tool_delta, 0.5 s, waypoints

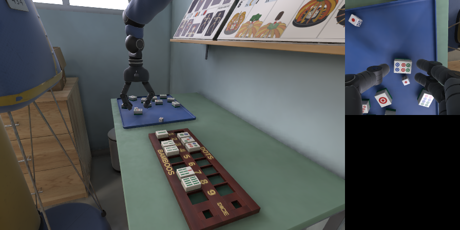R -152 288 770, 0 100 0, -99 0 -14, 51, tips 0 -37 176, 15 37 178, -15 36 179. Camera 1141, 1 40 92, 100 -3 0

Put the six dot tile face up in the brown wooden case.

R498502501500499500501t500500500i500499500m500500500
